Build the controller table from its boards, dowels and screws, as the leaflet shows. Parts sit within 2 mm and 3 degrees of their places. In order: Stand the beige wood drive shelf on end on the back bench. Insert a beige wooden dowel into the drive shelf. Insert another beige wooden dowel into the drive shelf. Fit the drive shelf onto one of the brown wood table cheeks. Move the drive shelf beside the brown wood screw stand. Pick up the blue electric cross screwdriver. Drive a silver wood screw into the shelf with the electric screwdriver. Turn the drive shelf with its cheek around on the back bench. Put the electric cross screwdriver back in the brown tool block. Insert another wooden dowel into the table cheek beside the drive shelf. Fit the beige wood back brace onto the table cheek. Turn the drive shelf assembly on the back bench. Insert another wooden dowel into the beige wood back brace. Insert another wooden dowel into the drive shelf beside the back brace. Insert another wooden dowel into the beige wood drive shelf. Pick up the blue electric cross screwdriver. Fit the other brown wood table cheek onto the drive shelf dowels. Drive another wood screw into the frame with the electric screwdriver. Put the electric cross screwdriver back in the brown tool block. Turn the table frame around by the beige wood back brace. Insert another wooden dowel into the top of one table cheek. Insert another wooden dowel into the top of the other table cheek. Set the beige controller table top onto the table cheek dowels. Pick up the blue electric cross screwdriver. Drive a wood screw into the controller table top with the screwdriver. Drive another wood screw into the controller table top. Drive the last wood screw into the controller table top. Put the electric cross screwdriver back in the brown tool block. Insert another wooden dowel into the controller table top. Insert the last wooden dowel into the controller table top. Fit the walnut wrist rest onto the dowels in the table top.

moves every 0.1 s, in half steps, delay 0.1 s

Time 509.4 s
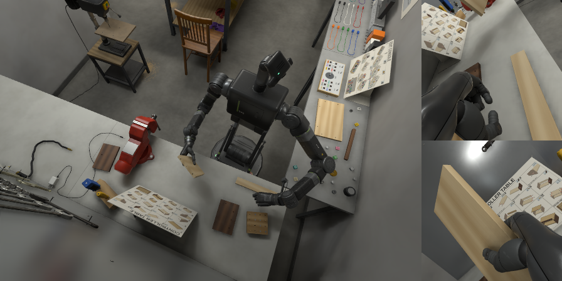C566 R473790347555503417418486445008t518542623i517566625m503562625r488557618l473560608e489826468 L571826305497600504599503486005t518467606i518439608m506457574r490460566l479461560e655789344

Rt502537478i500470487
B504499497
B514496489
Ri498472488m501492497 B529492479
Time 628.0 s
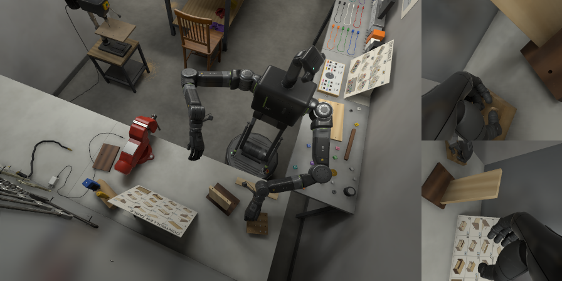C566 R473761353450582471550500413044t515517624i521576625m504576625r487577621l473578610e469743459 L556836282516596478559509580005t517468607i518438608m506457575r490460567l479461560e639771327

hold
hold
hold
hold
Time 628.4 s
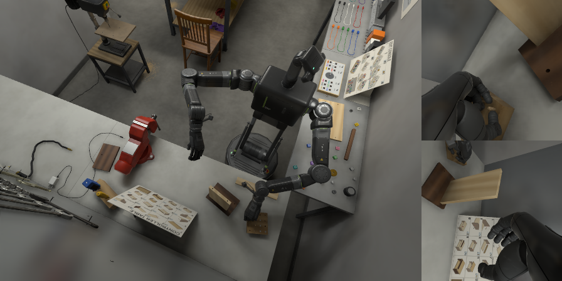C566 R473761354450582471550500413044t515517624i521576625m504576625r487577621l473578610e469743459 L556837282516596478559509580005t517468606i518438608m506457575r490460567l479461560e639772327

Lt501500500
hold
hold
hold
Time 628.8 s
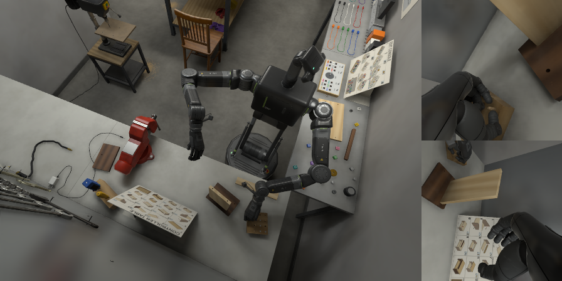C566 R473761353450582471550500413044t515517624i521576625m504576625r487577621l473578610e469743459 L556837282516596478559509580005t518467606i518438608m506457575r490460567l479461560e639772327

hold
L503498500
Lt500498500i500503500
Lt500496500i501505500
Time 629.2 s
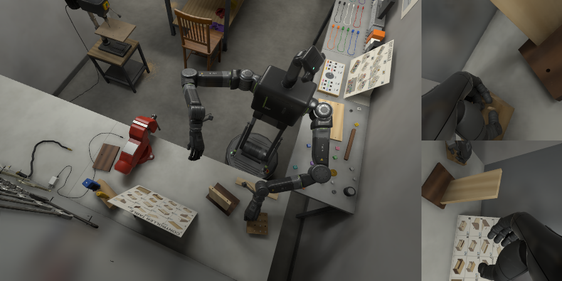C566 R473761353450582471550500413044t515517624i521576625m504576625r487577621l473578610e469743459 L556837282516596478559509580005t518467606i518438608m506457575r490460567l479461560e639772327

hold
Lt500497500i501505500
L504498502i500505500
Li500505500
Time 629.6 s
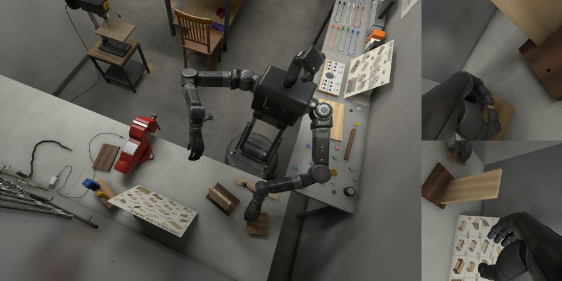C566 R473761353450582471550500413044t515517624i521576625m504576625r487577621l473578610e469743459 L556837282516596478559509580000t518464606i519443608m506457575r490460567l479461560e639772327

Lt500502499i500501499r500500499
Lt500499498i500502498m500500498r500500498l500500499
Lt501495497i501504497m500500497r500500497l500500497
Lm500500497r500500497l501500497
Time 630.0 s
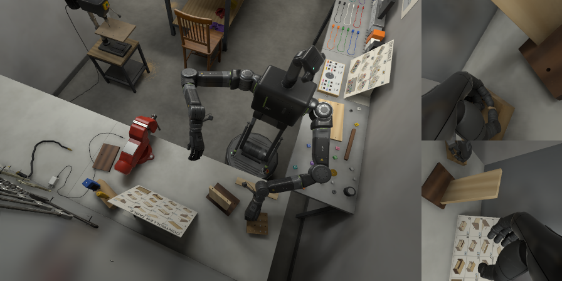C566 R473761353450582471550500413044t515517624i521576625m504576625r487577621l473578610e469743459 L556837282516596478559509580000t518465606i519446608m506457574r490460566l479461560e639772327

Lt501494498i501505498m500500497r500500497
L503486500m500500497r500500497l501499497
L501474501m500500497r500500497
L500466503t500494497i501505497m500500497r500500497l500500498e500480494
